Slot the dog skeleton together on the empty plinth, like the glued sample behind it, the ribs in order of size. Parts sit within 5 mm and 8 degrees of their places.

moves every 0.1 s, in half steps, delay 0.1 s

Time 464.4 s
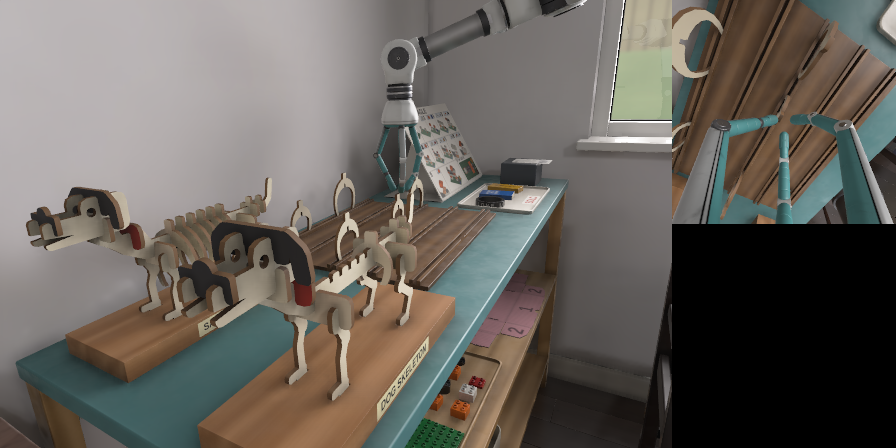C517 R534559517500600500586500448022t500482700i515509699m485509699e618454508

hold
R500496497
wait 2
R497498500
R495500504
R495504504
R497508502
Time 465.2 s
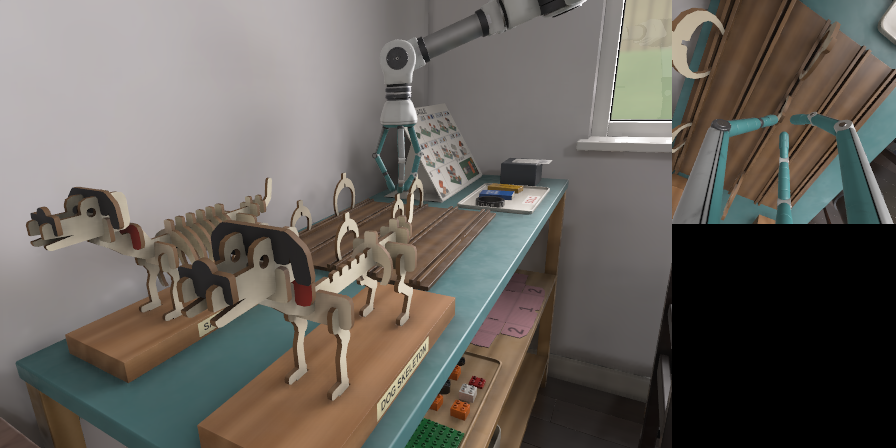C517 R534559517500600500586500448022t500482700i515509699m485509699e617454508

R499516498
R500520497
R502520496
R503516498
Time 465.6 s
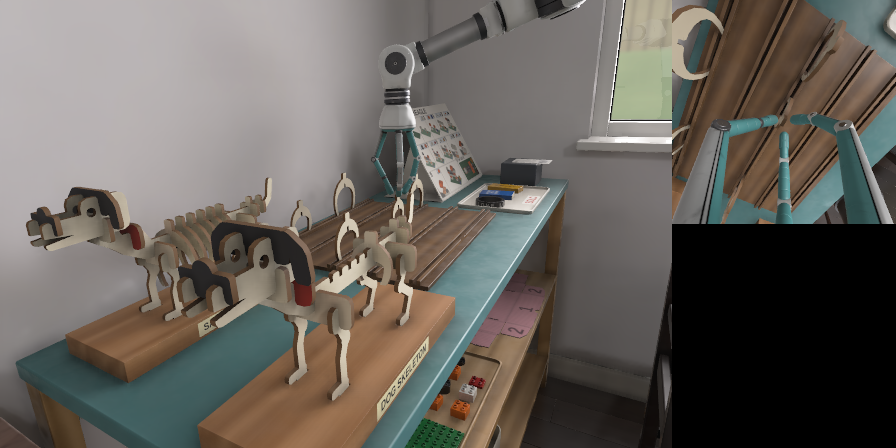C517 R533562517500600500586500448022t500482700i515509699m485509699e616455508

hold
hold
hold
hold
Rt500511500i490494500m510494500
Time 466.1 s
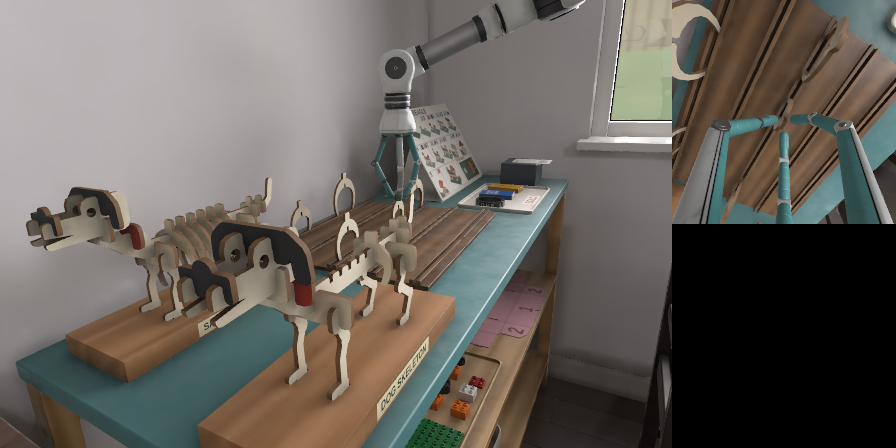C517 R533564518500600500586500448022t500482700i515509699m485509699e616456508

hold
hold
Rt500507498i494496499m505497499
Rt500510497i493494498m507495498
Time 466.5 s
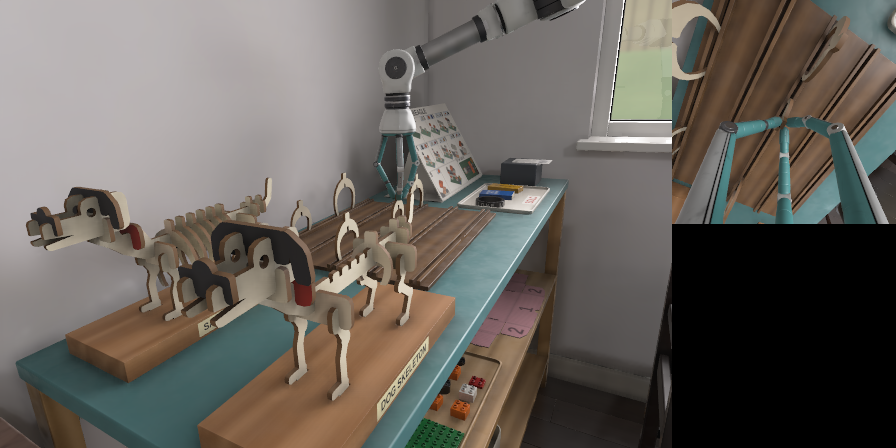C517 R533564517500600500586500448006t500490701i507505700m492505700e616456508

Rt500513496i493492498m508493497
Rt500515495i493490497m509491497
Rt500517494i494489496m508489496
Rt500519492i494487494m508487494
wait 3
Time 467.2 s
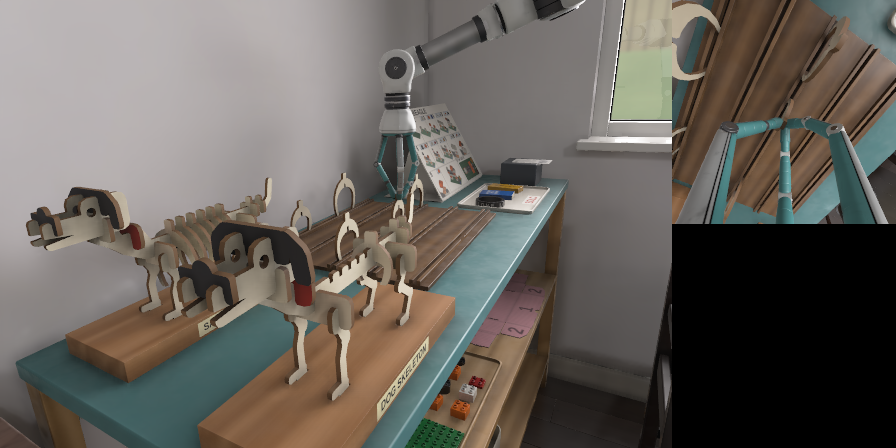C517 R533564518500600500586500448002t500492700i505505699m495505700e616456508

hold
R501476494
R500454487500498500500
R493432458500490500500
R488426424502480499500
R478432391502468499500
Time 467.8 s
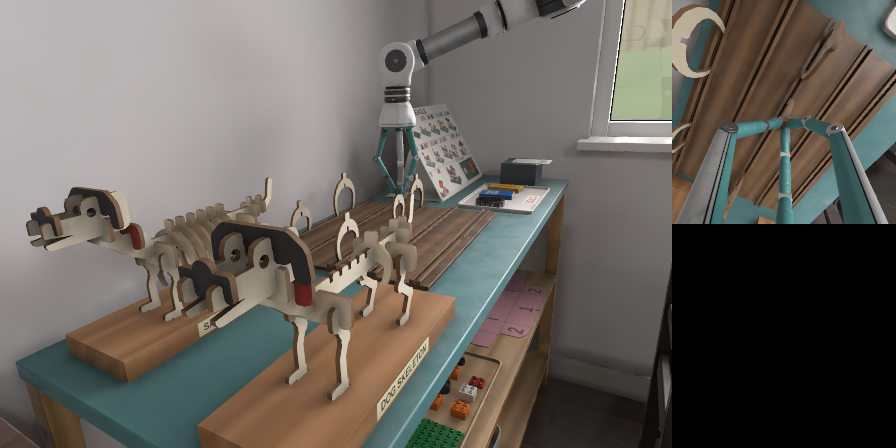C517 R533559516500600500586500449002t500492700i505505699m495505700e617454508

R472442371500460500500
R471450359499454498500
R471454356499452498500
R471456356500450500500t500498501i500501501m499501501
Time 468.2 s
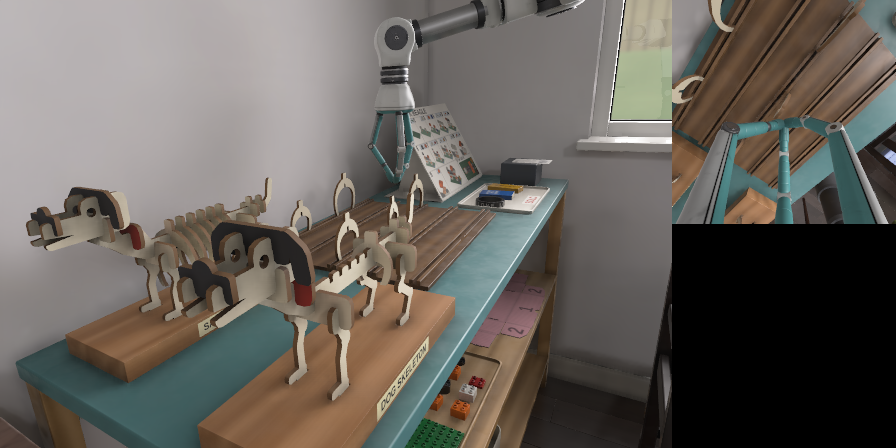C517 R529549498500600500594500467000t500496698i506502699m495502699e615454508

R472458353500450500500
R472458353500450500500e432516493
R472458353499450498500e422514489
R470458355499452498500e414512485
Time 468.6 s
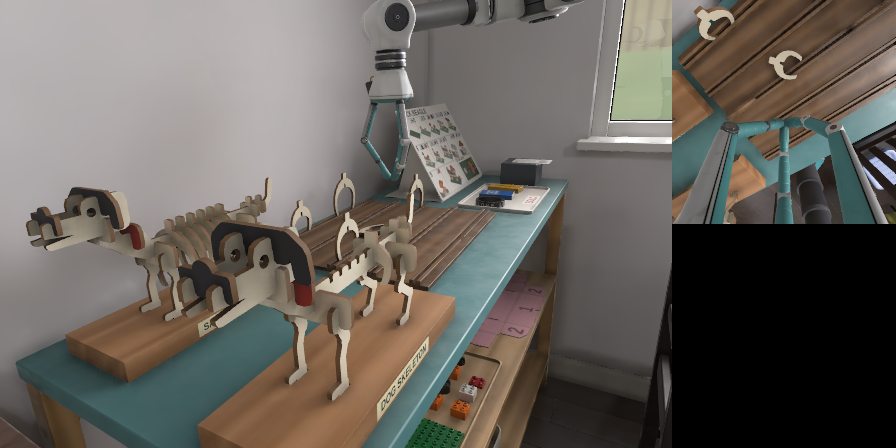C517 R525543475500600500600500494001t500493700i507503700m494504700e606458507

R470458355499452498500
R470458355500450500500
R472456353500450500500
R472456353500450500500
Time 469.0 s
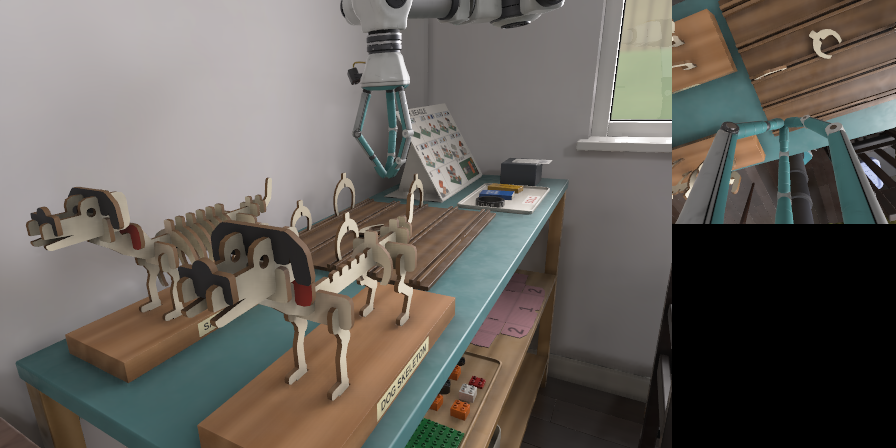C517 R520537452501600500598499521001t500493700i506503700m494504700e591460504

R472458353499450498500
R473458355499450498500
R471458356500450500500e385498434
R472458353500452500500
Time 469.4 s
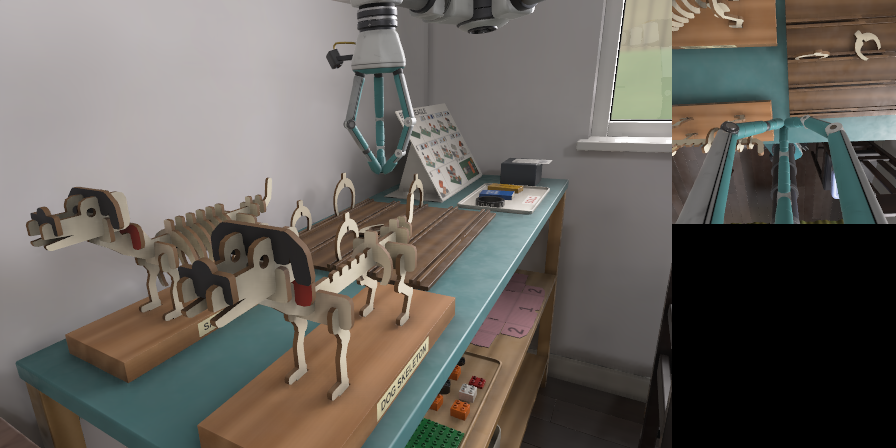C517 R515530429501600501588499547001t500493700i506503700m494504700e572462495

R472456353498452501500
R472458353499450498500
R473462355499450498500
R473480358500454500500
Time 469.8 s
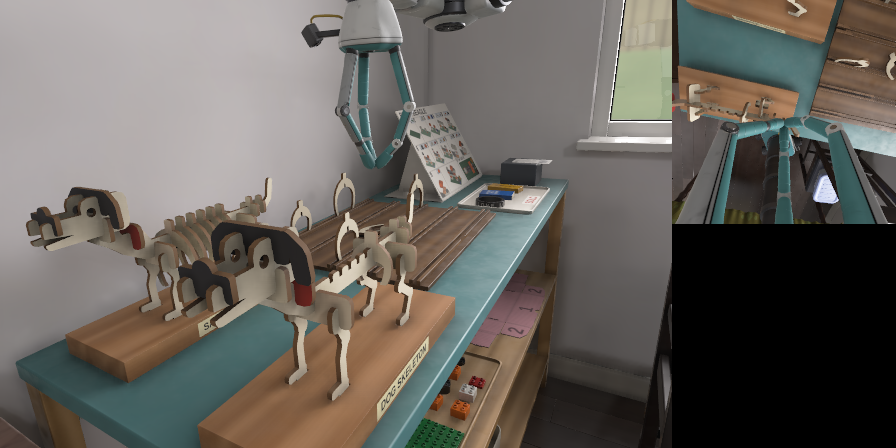C517 R511524406501600501573499569001t500493700i506503700m494504700e553461482

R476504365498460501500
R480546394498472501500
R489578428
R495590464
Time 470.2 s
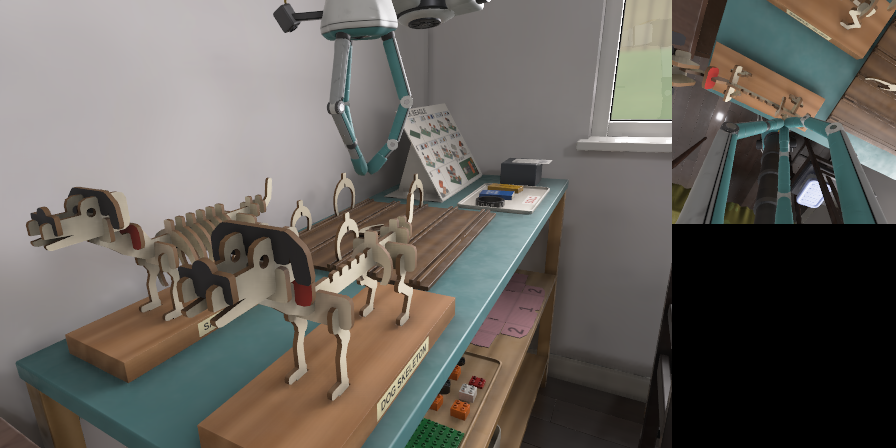C517 R507523385502600501555498583001t500493700i506503700m494504700e539462465

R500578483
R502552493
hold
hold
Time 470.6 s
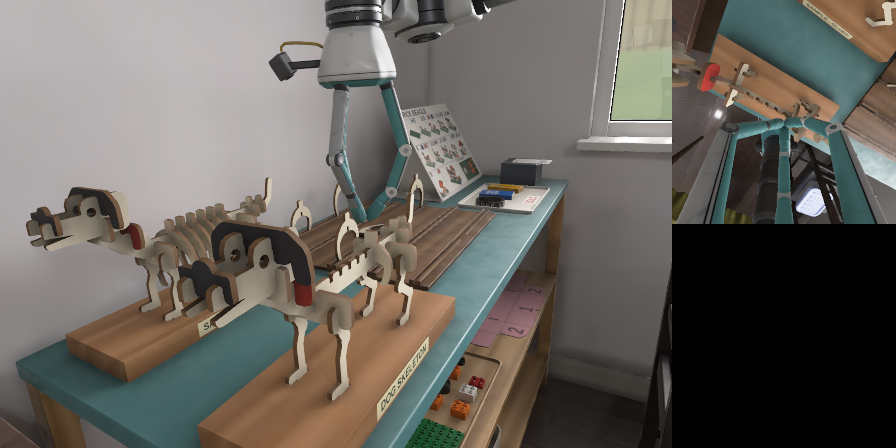C517 R506536380502600500553499585001t500493700i506503700m494504700e538468462

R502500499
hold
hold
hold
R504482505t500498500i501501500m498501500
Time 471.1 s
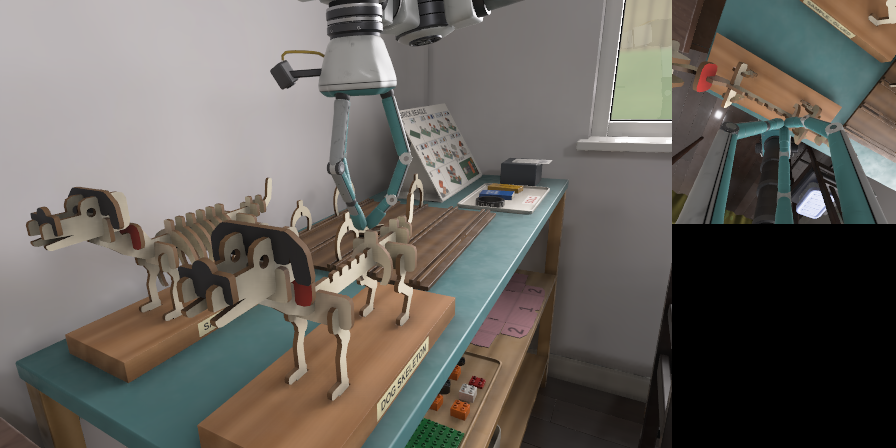C517 R506538380501600500553499585001t500493700i506503700m494504700e538469462

R506470518t500492500i506504500m493504500
R513474550t500490500i509505500m491505500
R520490586
R526510613
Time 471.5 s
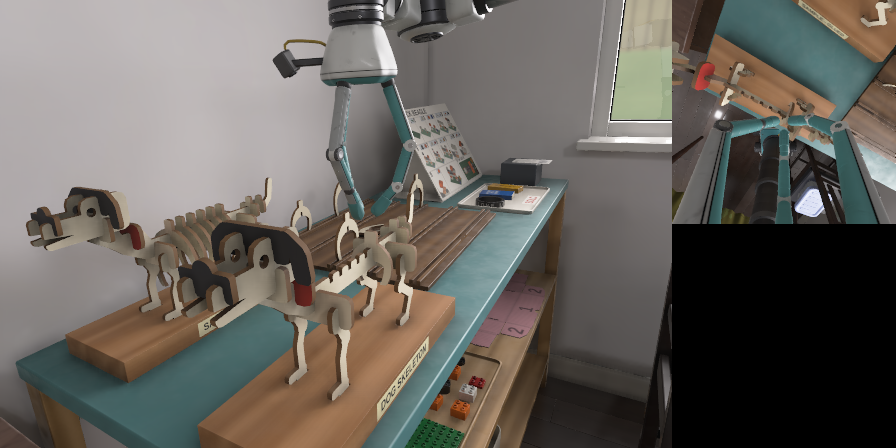C517 R507534385501600500553499585018t500484700i513507700m487508700e539468465

R528522629t500499500e590496600
R530530635e600494600
R530532635
R531534634
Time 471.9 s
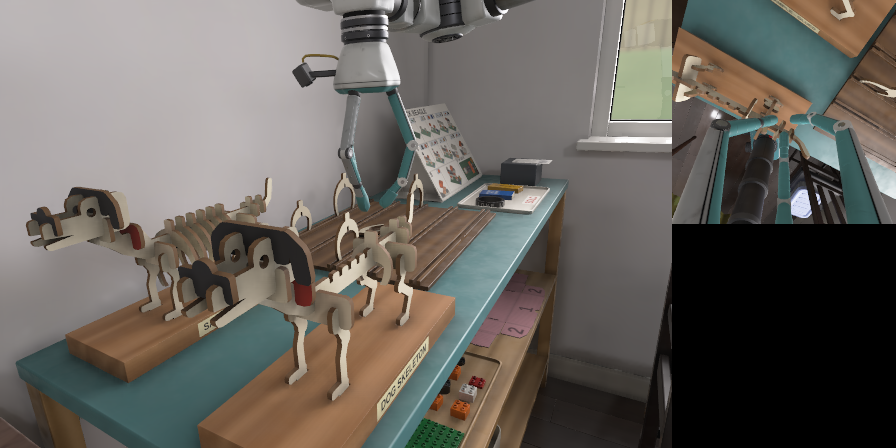C517 R510538405501600500553499585022t500482700i515508700m485509700e552467480

R530534635
R530532635501500502500
R530532635
R530532635
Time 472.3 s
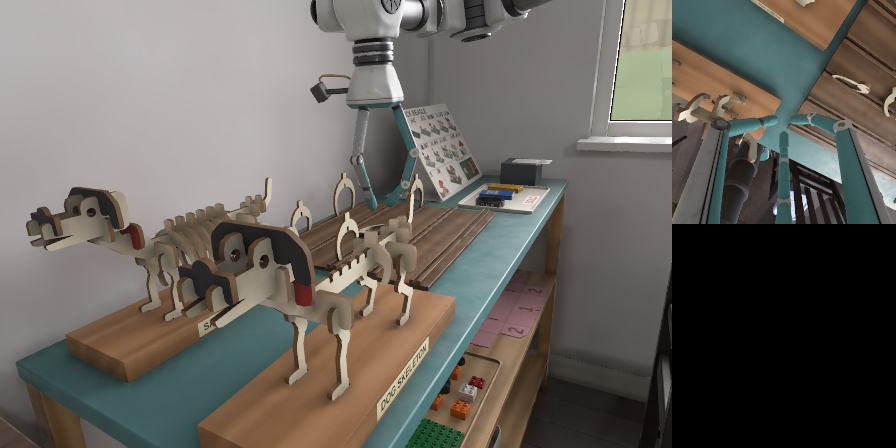C517 R514544427501600500553500585022t500482700i515508700m485509700e569466493

R530534635
R528534637
R528532637
R530532635
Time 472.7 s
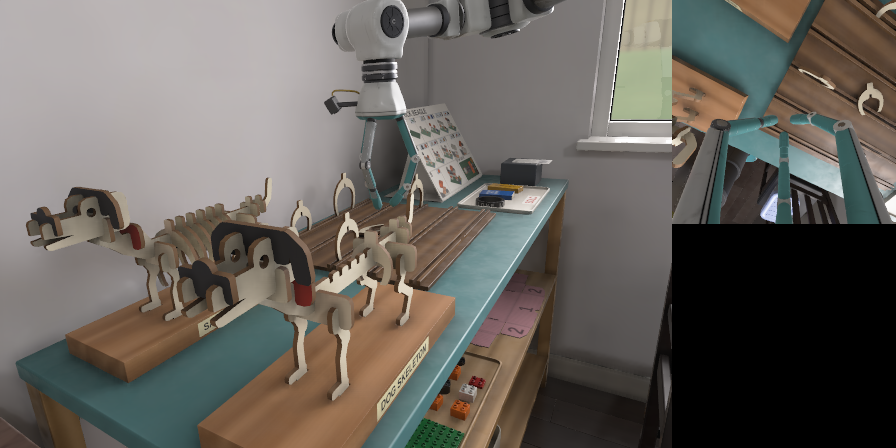C517 R518550449501600500553500585022t500482700i515508700m485509700e586464501

R530532635
R530532635
R530532635
R530534635
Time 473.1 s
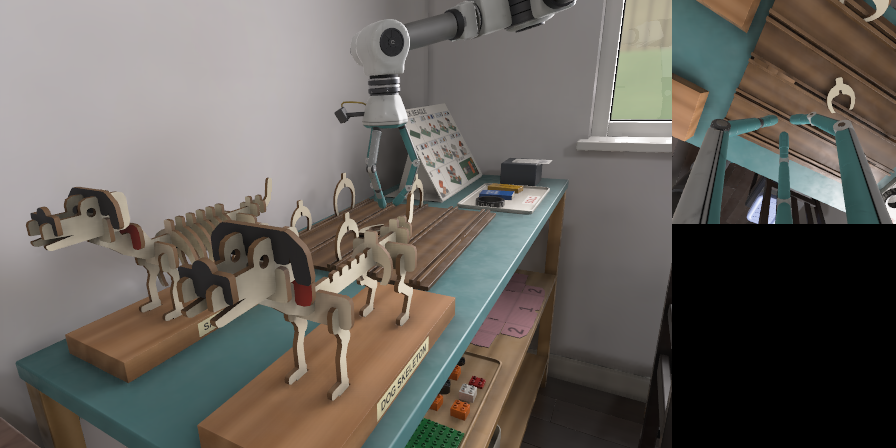C517 R522555471501600500553500585022t500482700i515508700m485509700e599461505

R530534635501500502500
R528536627
R525536616
R520538590
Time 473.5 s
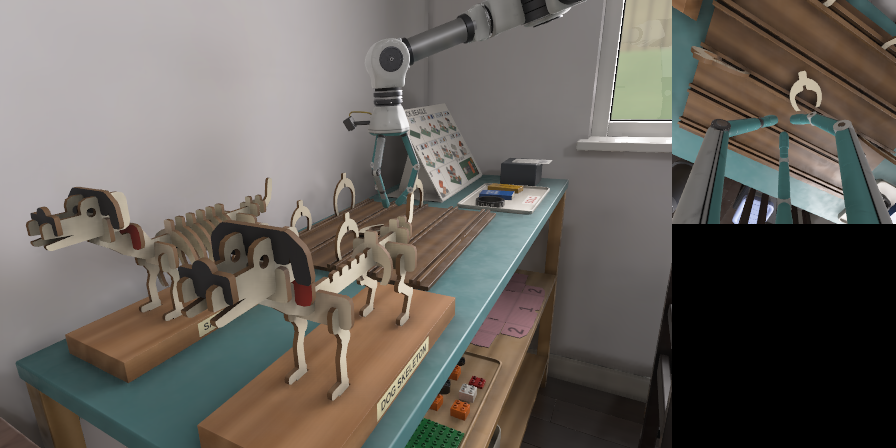C517 R526561493500600500553500585022t500482700i515508700m485509700e608459507

R514536562
R510526533
hold
hold
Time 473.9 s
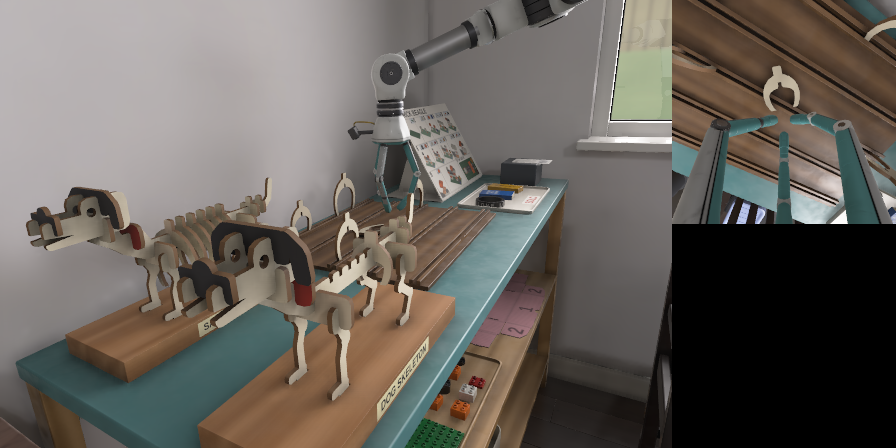C517 R528567503500600500553500585022t500482700i515508700m485509700e610459507

R502498499
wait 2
Rt500495500i504503500m486508500
hold
Rt500497500
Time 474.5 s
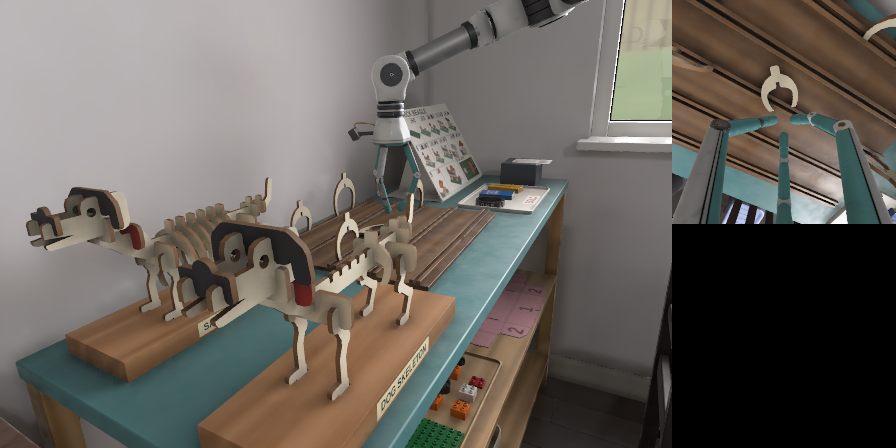C517 R528567503500600500553500585026t500481700i516509700m482511700e610459507

hold
hold
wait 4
R478504494500492497500
R453514491501486494500
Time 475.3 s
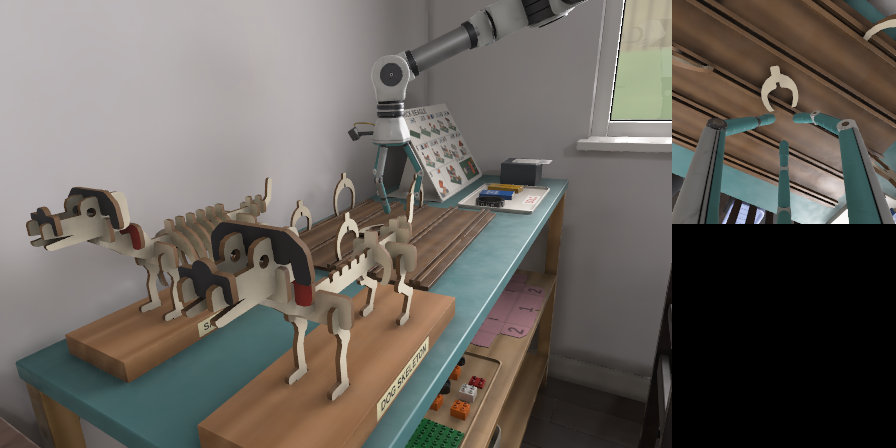C517 R528567503500600500553500585039t500478700i519511700m471517700e610459507

R432520486500480493500e416536486
R424524485500478490500e404536480
R424522485500478490500
R428522487500480490500
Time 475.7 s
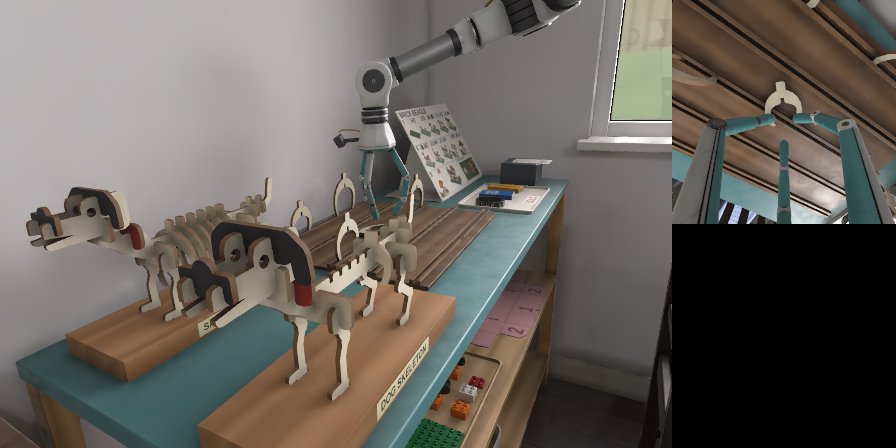C517 R519570502504600500545498589039t500478700i519511700m471517700e600464505

R447524490501486494500
R471528492
R492520496502496499500
hold
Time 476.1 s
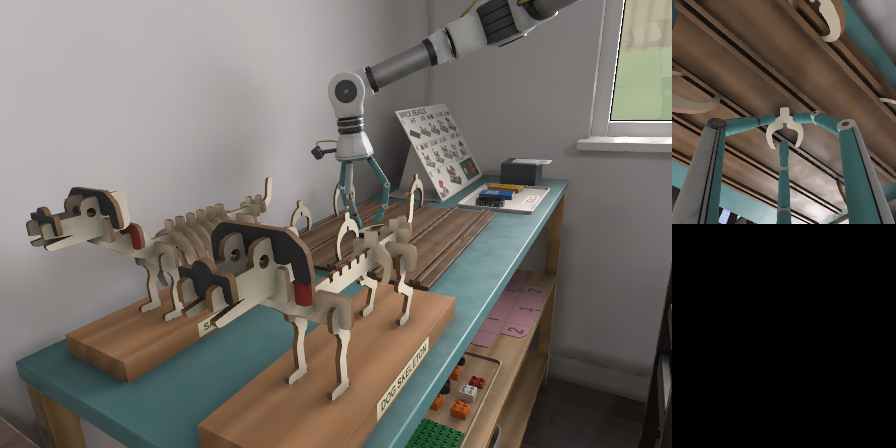C517 R510575500508600500537497593039t500478700i519511700m471517700e587468501

hold
hold
hold
hold
